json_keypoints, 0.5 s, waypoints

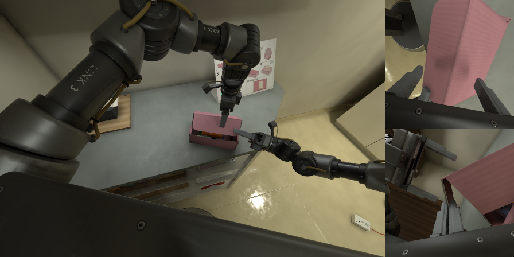R 493 -98 157, 16 98 12, 55 1 -84, 2. L 533 -32 195, -9 1 -100, 100 1 -9, 95. Base. Head 11 54. Camera 121 13 652, 57 12 -81, 20 -98 0
{"right": {"points": [473.3, -215.8, 142.6, 487.0, -98.3, 165.8, 498.9, -98.1, 147.5]}, "left": {"points": [544.4, -33.4, 314.3, 590.4, -31.8, 189.5, 476.0, -32.5, 200.2]}, "base": [0.0, 0.0, 0.000], "head": [0.200, 0.948]}

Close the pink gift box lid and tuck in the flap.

{"right": {"points": [473.8, -215.4, 142.4, 488.1, -98.0, 165.0, 499.0, -97.8, 148.3]}, "left": {"points": [541.2, -32.0, 280.1, 585.3, -31.0, 155.6, 475.7, -31.6, 165.5]}, "base": [-0.1, 0.0, 0.001], "head": [0.198, 0.948]}
